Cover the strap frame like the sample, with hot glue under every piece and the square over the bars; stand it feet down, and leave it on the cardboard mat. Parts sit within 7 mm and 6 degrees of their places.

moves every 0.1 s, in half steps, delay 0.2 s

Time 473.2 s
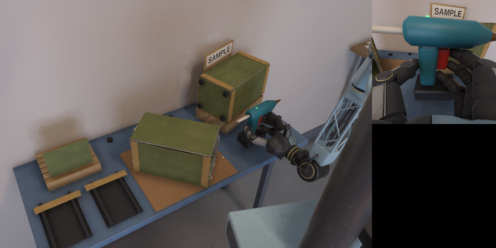C541 R574713498438500578578498562056t500458676i530538678m500537678r470515678e644602453

R508440446485442496500e492406464
R499430445474448492500e502392446
R488422444467452491500e500386436
R472416449461458491500e497388431
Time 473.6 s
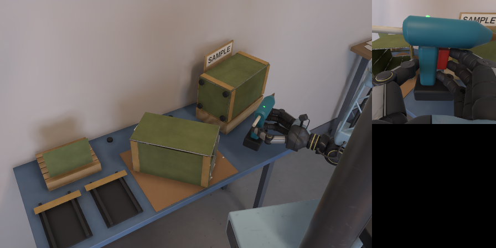C541 R576703487411504546546504589056t500458676i530538678m500537678r470515678e643587447

R455412454456466489500e471390436
R441410461451472489500
R423410467449476490500
R407414474448482491500
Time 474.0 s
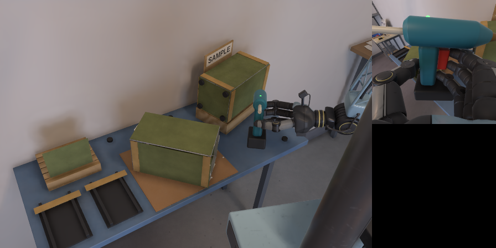C541 R569686476403520516522530593056t500459676i530538678m500538678r470515678e642563434

R397420481447486493500
R388430485447490495500m500496499r500492497
R381440488448494497500
R377448490451496498500
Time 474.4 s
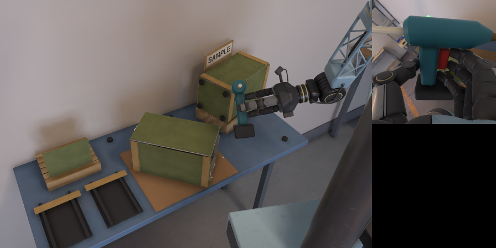C541 R546667470405529492514566573055t500459675i530538678m500538678r470516678e617543425

R376458492453500499500
R372470494455502503500
R370480495458504504500
R369490496458506504500
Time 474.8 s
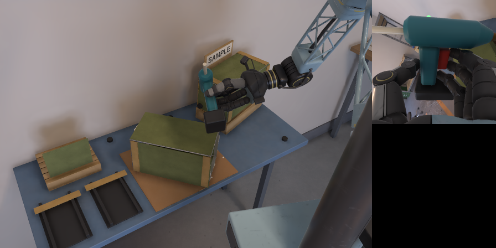C541 R518658468405525481514588546055t500460675i530538678m500538678r470516678e603540426

R368496494460508505500e445530534
R370506493464510508500e446538540
R371516492465514509500e448548545
R386526495467516510500
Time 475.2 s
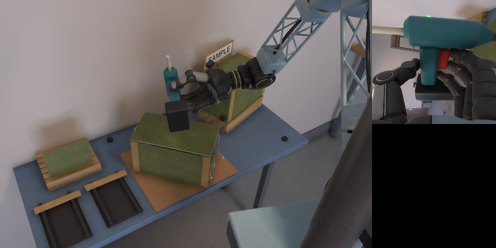C541 R489657466404516479512598517055t500460675i530538678m500538678r470516679e591547433

R401530494472516511500
R425532494480518514500
R449532494486520513500
R477522497491514509500
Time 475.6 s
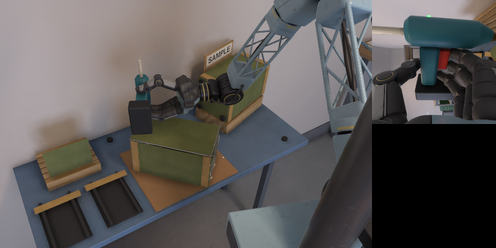C541 R469662465401506485506600497055t500460675i530538678m500538678r470516679e584556441

Rt500507499m500495499r500490496
hold
R503498501
R500500500t500509499i500493500m500493499r500488496
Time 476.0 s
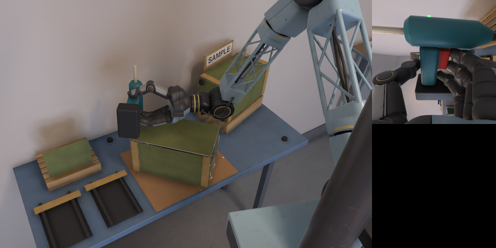C541 R464666464400500493500600491055t500460675i530538678m500538678r470516678e582564447

R503508501t500518496i500488498m500489498r500484494
R507514506t500524493i500485497m500486496r500481492
R509510520t500524493m500487497
R511502534t500525493i500486497m500487497r500477491
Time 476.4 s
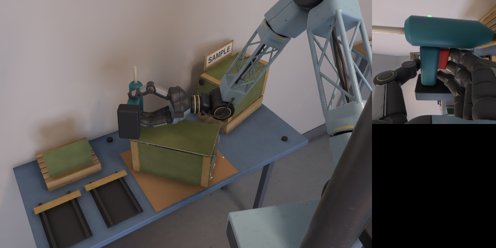C541 R464668465400500493501600492050t500462675i530535678m500535677r470517679e582565448

R514498540i500488498r500476491
R512498541r500475490
R511496539m500490498e499506503
R510496537
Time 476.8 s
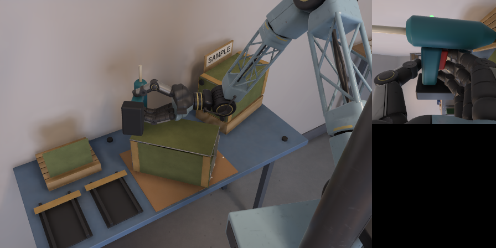C541 R466669473400500493501600492045t500464675i530533677m500532677r470518679e584567449

R506498524
hold
hold
hold
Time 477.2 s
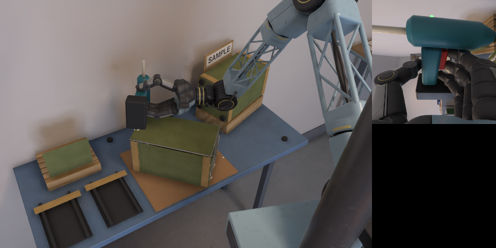C541 R468669479400500493501600492046t500464675i530533677m500533678r470518679e584568450

hold
R501494497t500520495i500490498m500491498r500479492
R500488496t500516496i500493499m500493498r500481493
R500476496t500513497i500494499m500495498r500482493
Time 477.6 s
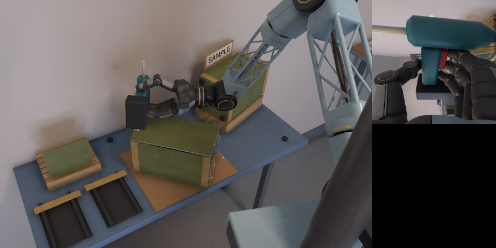C541 R468669478400500493501600492046t500464675i530533677m500533678r470518679e584568450

R504466500502502499500t500511498i500495499m500496499r500484494
R530458513517508494500t500510498i500495499
R563456527534514489500t500509499r500485495
R598456537543516487500t500508498r500484494
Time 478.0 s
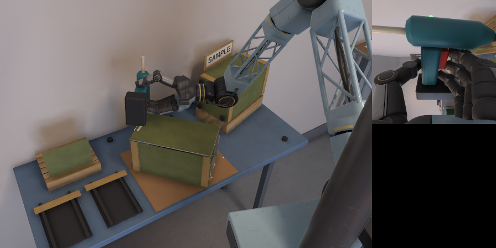C541 R468664478400501494501600494049t500463675i530536678m500535678r470518679e584564447

R620458542544514487500i500494499m500495498
R641466546549514487500t500508498m500495499r500484494e549440443
R658476543553512485500i500495499
R666492537554514484500m500495499
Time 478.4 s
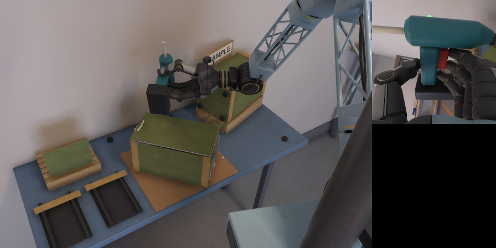C541 R495655488401511510514594530052t500460676i530536678m500536678r470516679e596547433

R671506533557516485500
R667528525557518485500r500487495
R660546520554522484500
R644568512550526484500e561534523
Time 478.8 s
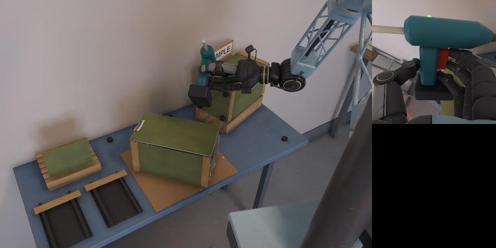C541 R526655495404515525528575560053t500460676i530537678m500536678r470515679e605542427

R626578507547530483500m500495499e555550534
R603590504541534484500
R582598502536538484500
R567604503531540482500
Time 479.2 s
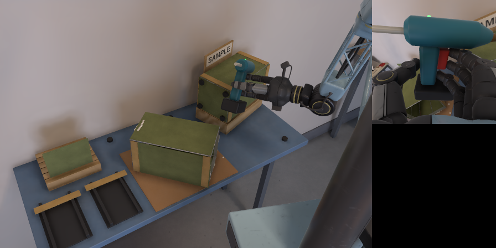C541 R556670498414513549549545574053t500459676i530537678m500536678r470515679e619548430

R549602502526540480500
R533598500522542481500
R520594500518542481500
R509592500513542481500
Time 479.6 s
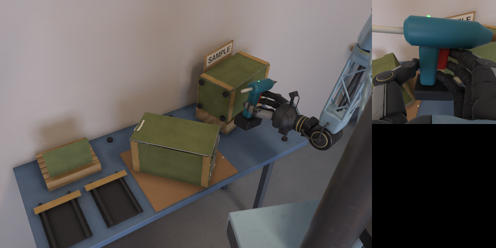C541 R570691500434510574574520564054t500459676i530537678m500536678r470514678e628566442

R503584501511538482500
R497574499509530485500
R496562500504520489500
R496550500
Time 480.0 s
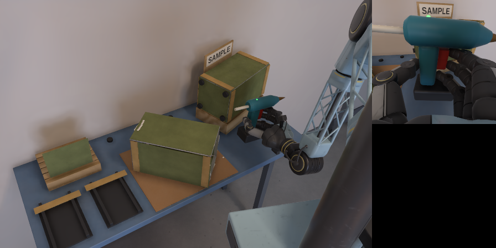C541 R574712501461508592592502539054t500458676i530537678m500536678r470514678e626594457

R497538499
R499530498e511536506
R499522498t500506500i500497500m500498500r500495498e516530502
R500512500t500499500i500499500m500499500r500499500e511518500
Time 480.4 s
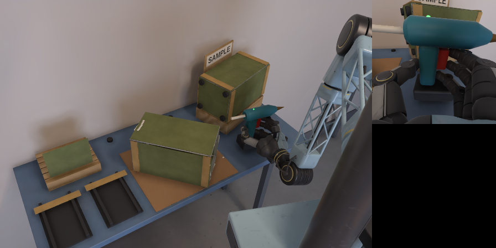C541 R573720501464509593593500536054t500458676i530537678m500536678r470513678e625603460

R501504502500500500500i500501500m500501500r500501500
Ri500501500
Rt500501500i500501500m500501500r500502500
Ri500502500m500501500r500502500
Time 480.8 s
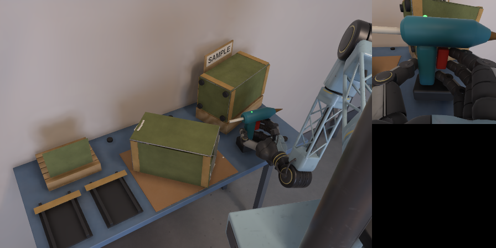C541 R573723501465509593593500536060t500455676i530538678m500538678r470515678e627607461

Rt500497500i500505500m500505500r500505500
Rt500493500i500508500m500509500r500512500
R502502499t500489499i500509500m500510500r500517500
R502504499t500493500i500506500m500506500r500517500
R503504497t500497500i500502500m500502500r500515500
R504502489t500501500m500499500r500513500
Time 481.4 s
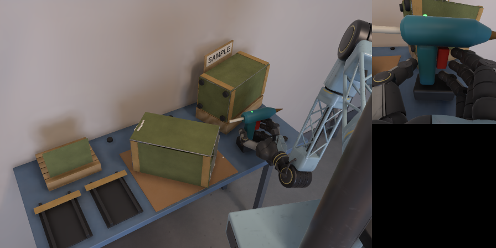C541 R573723501465509593593500536073t500450676i530545678m500545678r470525678e627607461

R509502476t500503500i500499500r500512500e528512494
R514500458t500504500e561520484
R523496439t500504500e556522483
R527492420
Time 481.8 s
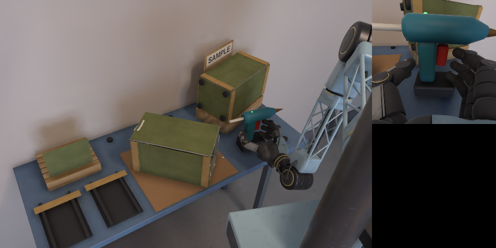C541 R574724498465509593593500536077t500447676i530547678m500547678r470542678e629609460

R515478427498490501500t500502500i500497500m500497500r500495500e532490483
R496460453494472501500t500505500i500493500m500493500r500492500e520434476
R480444474490460498500t500508500i500490500m500490500r500489500e494388472
R462436480488458497500t500511500i500488500m500488500r500488500
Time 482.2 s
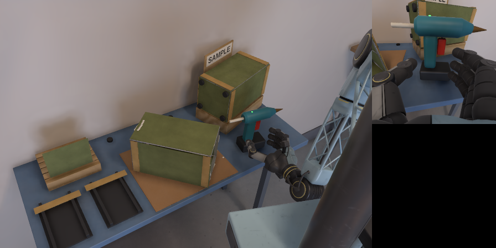C541 R579722484463510592593500537073t500450676i530546678m500546678r470546678e639611457

R453434478486460498500t500512500i500488500m500488500r500494500
R445432476487460499500t500512500i500494500m500495500r500494500
R434430475485462500500t500506500i500496500m500496500
R424428473482462499500t500502500m500499500r500499500
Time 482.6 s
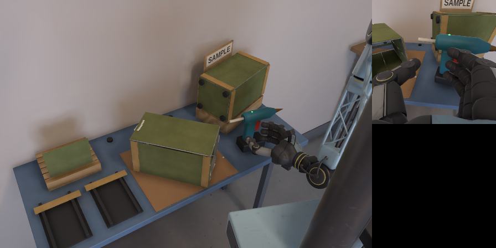C541 R570707477436518575576504565048t500461676i530532678m500532678r470533679e633580449

R419428471481462497500t500503499i500497499m500496499r500497499
R414428469480462496500t500502500i500499500m500499500r500499500
R406428466479460496500t500502500r500499500
R396430464478458495500
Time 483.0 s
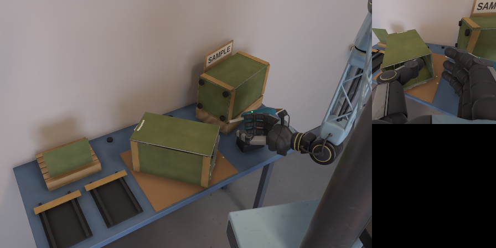C541 R553692470419527552556513582040t500466676i530530678m500529678r470530678e619556437

R377430457476454491500
R360432452475448487500
R350440449475448483500
R352454450476450480500
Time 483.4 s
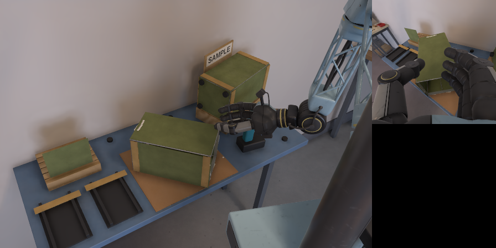C541 R533679462410536523533524591039t500468676i530530678m500530678r470530678e606541426

R362470453482454480500
R373484457487458477500e413498487
R379494460489462476500e409506493
R386504462493464475500e410514499
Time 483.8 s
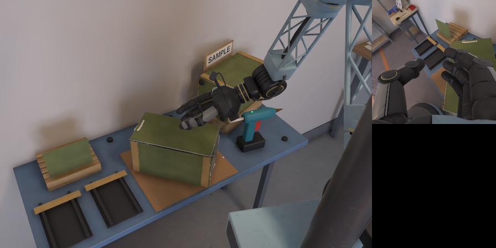C541 R498670449416551479501539592039t500468676i530530678m500530678r470530678e582532416

R391514464497466475500e415520506
R393520463499468474500e432530520
R393528463503470472500e443542534
R394536465507470471500e439552539
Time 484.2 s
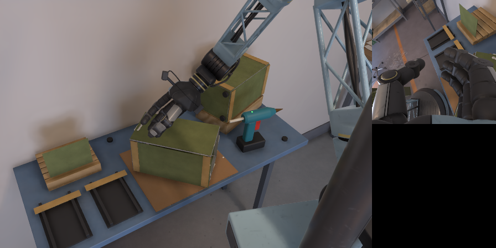C541 R477671441433562458486544589039t500468676i530530678m500530678r470530678e567535416

R392544465511470471500e426560536
R393552467515472471500e415566530
R396558468519472469500e402572522
R398564469524474471500e397578514
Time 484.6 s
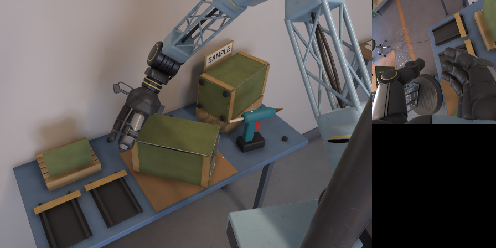C541 R451680432463577448474545585039t500468676i530530678m500530678r470530678e548550426

R399572471528476474500e394582504
R403576474531478475500e391590497
R404578477534480478500e390594486
R403584480537480481500e392598474
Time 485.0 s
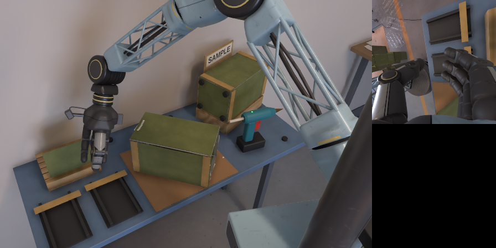C541 R432693426487589456466538586039t500468676i530530678m500530678r470530678e531564428

R404586482539480485500e392600461
R407586487540482491500e394588440
R415584492538482501500e405564426
R432570496527484512500e439536442
